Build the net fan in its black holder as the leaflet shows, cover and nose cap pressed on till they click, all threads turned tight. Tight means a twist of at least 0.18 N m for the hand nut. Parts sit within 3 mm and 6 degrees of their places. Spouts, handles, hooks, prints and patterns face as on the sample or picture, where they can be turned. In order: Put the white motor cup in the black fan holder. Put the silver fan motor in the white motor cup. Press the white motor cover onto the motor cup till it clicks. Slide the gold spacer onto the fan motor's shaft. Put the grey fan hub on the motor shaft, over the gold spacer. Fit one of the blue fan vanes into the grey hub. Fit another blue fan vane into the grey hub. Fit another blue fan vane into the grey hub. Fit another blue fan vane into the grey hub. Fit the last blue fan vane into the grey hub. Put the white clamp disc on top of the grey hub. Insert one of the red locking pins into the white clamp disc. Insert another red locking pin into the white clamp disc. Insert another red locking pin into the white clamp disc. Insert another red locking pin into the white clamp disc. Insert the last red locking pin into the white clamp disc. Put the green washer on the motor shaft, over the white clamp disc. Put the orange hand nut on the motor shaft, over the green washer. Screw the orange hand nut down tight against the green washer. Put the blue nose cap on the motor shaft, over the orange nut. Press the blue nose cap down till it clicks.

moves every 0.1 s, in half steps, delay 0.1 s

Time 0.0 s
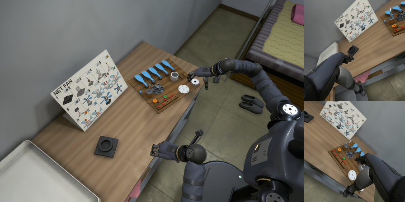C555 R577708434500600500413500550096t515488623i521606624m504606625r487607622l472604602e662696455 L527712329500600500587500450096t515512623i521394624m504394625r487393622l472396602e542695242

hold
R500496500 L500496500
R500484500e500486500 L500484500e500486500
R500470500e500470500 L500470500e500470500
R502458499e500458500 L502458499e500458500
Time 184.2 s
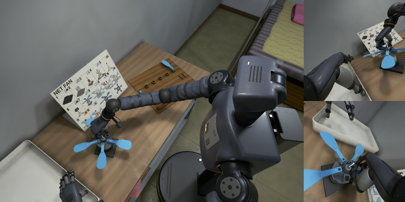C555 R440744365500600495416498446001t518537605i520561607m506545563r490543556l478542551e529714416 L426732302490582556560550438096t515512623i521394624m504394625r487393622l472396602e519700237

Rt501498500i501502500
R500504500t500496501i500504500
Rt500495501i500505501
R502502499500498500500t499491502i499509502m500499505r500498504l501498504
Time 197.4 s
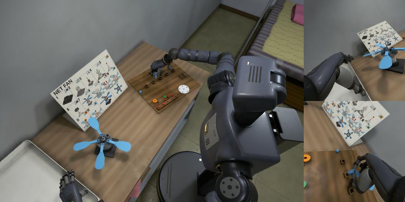C555 R517744480501600497401502514003t518534606i520558608m506545563r490543556l478542551e618687466 L426732302490582556560550438096t515512623i521394624m504394625r488393622l472396602e519700237

R439488428496536497500
R438490427496536497500
R444490434497532499500
R456490444498526501500e437504509
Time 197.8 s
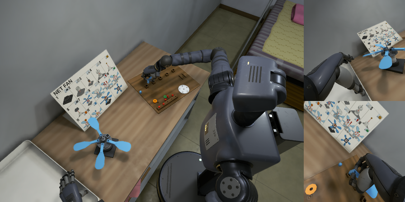C555 R504742465502600495408504538003t519534606i518558608m506545563r490543556l478542551e605682471 L426732302490582556560550438096t515512623i521394624m504394625r488393622l472396602e519700237

R462492446498522501500e450562486
R453492434496522500500e437602468
R443490419496522500500
R437486409496520500500
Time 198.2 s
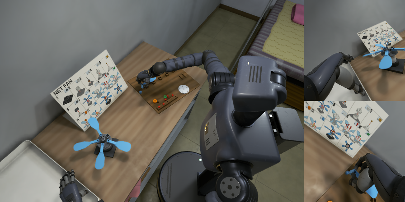C555 R496740455501600494415504552003t519534606i518558608m506545563r490543556l478542551e592692470 L426732302490582556560550437096t515512623i521394624m504394625r487393622l472396602e519700237

R437486404497518499500e395568447
R442484404497514499500e396550447
R445484407497510499500e403540441
R447486406496506500500e409534435
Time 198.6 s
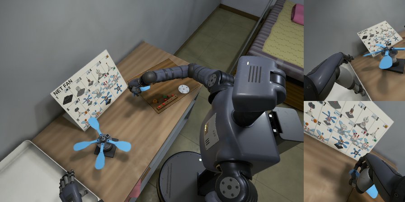C555 R483738435500600491423506564003t519534606i518558608m506545563r490543556l478542551e570708459 L426732302490582556560550438096t515512623i521394624m504394625r487393622l472396602e519700237

R449486405496504500500e412526434
R451488404497502499500
R453486403497498499500
R454486402496496500500
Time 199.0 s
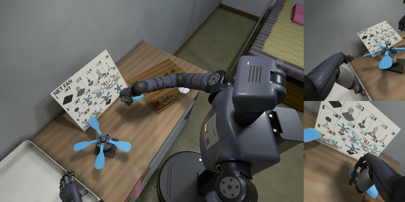C555 R472735415500599488426508567003t519534606i518558608m506545563r490543556l478542551e551714444 L426732302490582556560550438096t515512623i521394624m504394625r487393622l472396602e519700237

R454486402496494500500
R454486402497492499500
R454488402497492499500e439486433
R456492401497492499500
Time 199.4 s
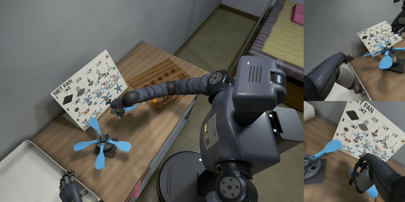C555 R461732392502599486424511564003t519534606i518558608m506545563r490543556l478542551e537714429 L426732302490582556560550437096t515512623i521394624m504394625r487393622l472396602e519700237

R458496405496492500500
R465506417e461480448
R470518432498496501500e466472471
R480528459e481482485
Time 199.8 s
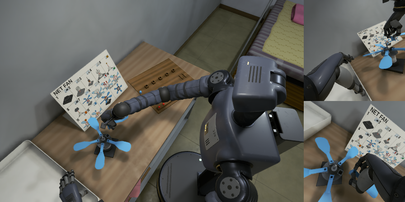C555 R452731371503599484421513560003t519534606i518558608m506545563r490543556l478542551e526710415 L426732302490582556560550438096t515512623i521394624m504394625r487393622l472396602e519700237

R491532482e497498495
R499522498t499510495i502490494
R501508502
hold
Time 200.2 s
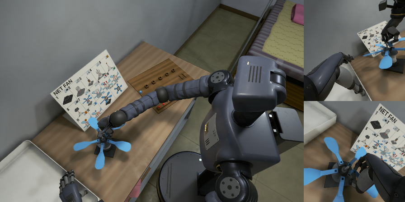C555 R449737366503599484420513559003t519534606i518558608m506545563r490543556l478542551e524708413 L426732302490582556560550438096t515512623i521394624m504394625r487393622l472396602e519700237

hold
hold
R500504500507492496500
R502508499512484493500
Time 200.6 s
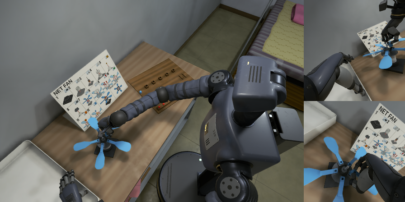C555 R449737366503599483420512559003t518534606i518558608m506545563r490543556l478542551e524709413 L426732302490582556560550438096t515512623i521394624m504394625r488393622l472396602e519700237

R502508499509486495500
R500506500
hold
R501502502501500502500
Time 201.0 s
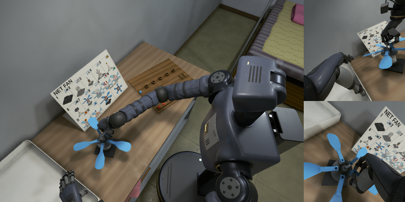C555 R449739366507599489416512553003t518534606i518558608m506545563r490543556l478542551e523708413 L426732302490582556560550438096t515512623i521394624m504394625r487393622l472396602e519700237

R501500502505500502500
R500500500512500501500
R501500497519500501500
R502502495522500504500
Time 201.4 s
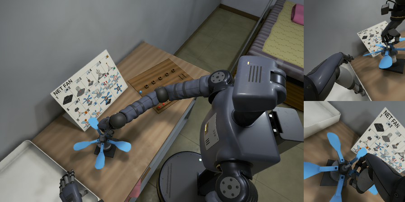C555 R449739366507600494416509553003t518534606i518558608m506545563r490543556l478542551e523707413 L426732302490582556560550438096t515512623i521394624m504394625r487393622l472396602e519700237

R501504493521500505500
R500504496515500503500
R501506497509500500500
R502508499
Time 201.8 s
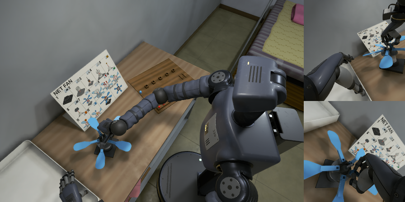C555 R449739366504600507416500554003t518534606i518558608m506545563r490543556l478542551e521706409 L426732302490582556560550438096t515512623i521394624m504394625r487393622l472396602e519700237

hold
hold
hold
R502510499499500503500t501514493i503485491
R502516499497502504500t501516491i503484489
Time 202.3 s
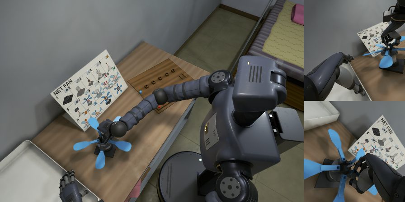C555 R449740366504599509416498554003t518534606i518558608m506545563r490543556l478542551e521706408 L426732302490582556560550438096t515512623i521394624m504394625r487393622l472396602e519700237

R502520499496504505500t501517491i503483489
R500522500496504505500i503483489
R502524499497502504500
R502524499497502504500
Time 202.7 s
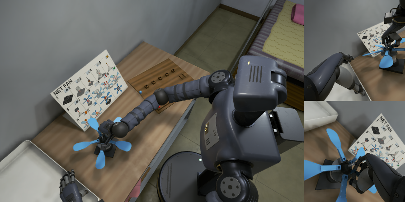C555 R449742366501600508417497556003t518534606i520558608m506545563r490543556l478542551e522708409 L427732302490582556560550437096t515512623i521394624m504394625r487393622l472396602e519700237

hold
hold
R500508500
R500504500
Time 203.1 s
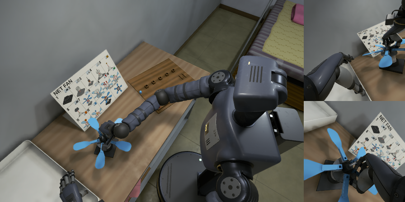C555 R449744366498600506418495557003t517534606i518558608m506545563r490543556l478542551e523709409 L427732302490582556560550438096t515512623i521394624m504394625r487393622l472396602e519700237

hold
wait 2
Rt501509496i502491495
Rt500500499i500499500
Rt500498500i500501500
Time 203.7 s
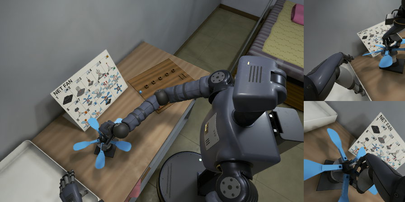C555 R449743365499600506418495557003t517534606i518558608m506545563r490543556l478542551e523709409 L426732302490582556560550438096t515512623i521394624m504394625r487393622l472396602e519700237

Rt500497500i500503500
Rt500496500i499504500
Rt500494501i499508500m500499503r500499502l500499501
Ri499508501m500499507r500496503l501498505
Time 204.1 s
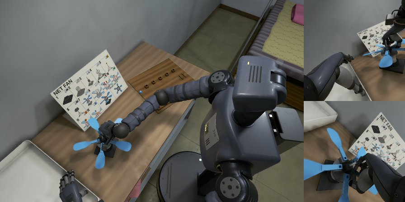C555 R449744366499600506418495557006t517531606i519559607m506545563r490543556l478542551e523709409 L426732302490582556560550438096t515512623i521394624m504394625r487393622l472396602e519700237

Rt500499500i499508501m500498507r500499505l500499504
Ri499502500m500500506r500499504l501498504
R500498500i500499500m500500505r500501505l501499504
R500496500l501500504
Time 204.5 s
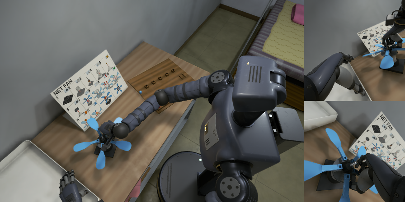C555 R449744366499600506418496557014t517527606i517569608m506543571r490541560l478540555e523709409 L426732302490582556560550438096t515512623i521394624m504394625r488393622l472396602e519700237

R500496500i500498500r500500503
R500490500r500500502
R500478500l500500501
R500466500r500499501
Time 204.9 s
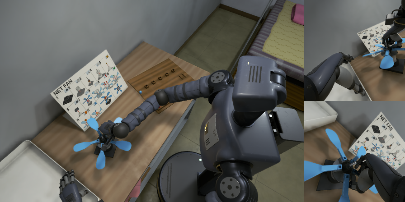C555 R449743365499600506418496557012t517528606i517566608m507543574r490541565l479539559e523709409 L426732302490582556560550438096t515512623i521394624m504394625r487393622l472396602e519700237

R500460500r500499501
R500466500
hold
R502496499
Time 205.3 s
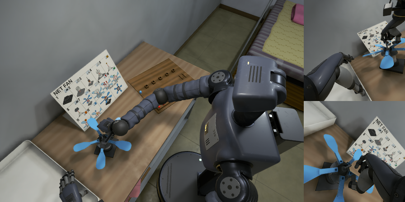C555 R449736366499600506418496557012t517528606i517566608m507543574r490540566l479539560e521707409 L426732302490582556560550438096t515512623i521394624m504394625r487393622l472396602e519700237

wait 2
Rt500499501i500501502m500500501
Rt501493509i499509511m499501512
Rt500480517i500524517m498513534
Rt499469516i504533513m499544547
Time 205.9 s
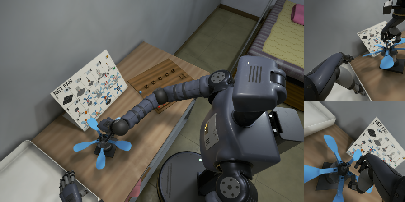C555 R450735365499600506418496557013t517527607i517567610m506543575r490540566l479539560e521706409 L426732302490582556560550438096t515512623i521394624m504394625r487393622l472396602e519700237

Rt500469507i507526504m501557536
Rt498481499m502545515
Rt498492498i503505499m501524501
Rt498497499
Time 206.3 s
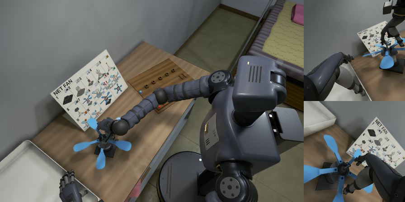C555 R450735365499600506418496557095t517491624i522603625m506598627r490540566l479539560e521706409 L426732302490582556560550438096t515512623i521394624m504394625r487393622l472396602e519700237

hold
hold
R511486512t500508502i500491501m500492500e501494518
R524474528t500511502i500488501m500488500
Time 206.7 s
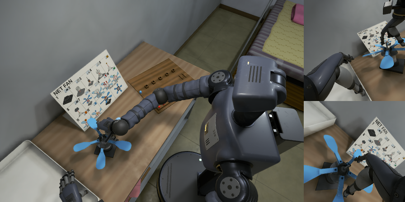C555 R450735365499600506418496557096t515488623i523604625m506606625r490540566l479539560e521706409 L426732302490582556560550438096t515512623i521394624m504394625r487393622l472396602e519700237

R542478548t500512501i500489500m500489500
R558492562t500510500i501491500m500488500
R569502574499498498500t500509500i501491500m500488500
R575510580t500508500i500497500m500495500
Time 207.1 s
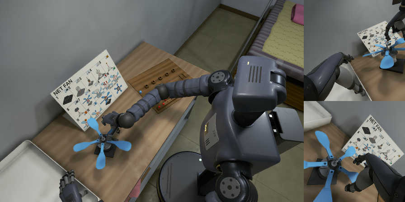C555 R456732372499600506418495557078t515500625i523591626m506594625r490540566l479539560e525708420 L426732302490582556560550438096t515512623i521394624m504394625r487393622l472396602e519700237

R577516584497498499500t500503500i500497500m500496500e572512593
R572518579t500502500e571504587
R545510551t500502500
R516504517t500505499i500498499m500497499r500500499l500500499
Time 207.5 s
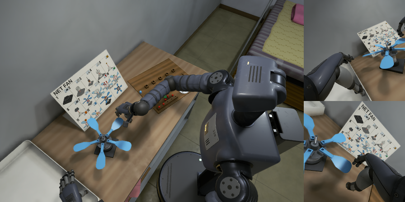C555 R473734391499600505417496555062t515508625i524585626m506584626r490540566l479539560e540710438 L426732302490582556560550438096t515512623i521394624m504394625r487393622l472396602e519700237

Rt500501500i500499500m501500500r499500500l501500500
Rt500506500i500496500m500496500l500500499
Rt500499500i500501500m500501500r500500501l500500501
Ri500501500
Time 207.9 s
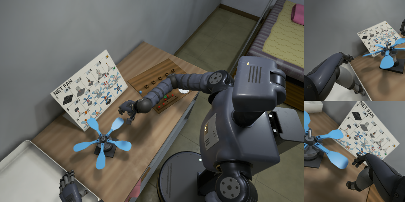C555 R475735393499600505417497555056t515512625i524582626m506582625r490540566l479539559e542711441 L426732302490582556560550438096t515512623i521394624m504394625r487393622l472396602e519700237

R501500502
R501500502
Rt500499500
hold
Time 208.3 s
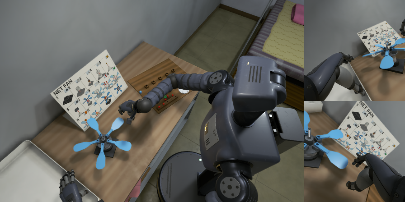C555 R475735394499600505417497555058t515511625i524583626m506583625r490540566l478539560e542711441 L426732302490582556560550438096t515512623i521394624m504394625r488393622l472396602e519700237

hold
R500500500e505514488
Re517540468
Re527558449
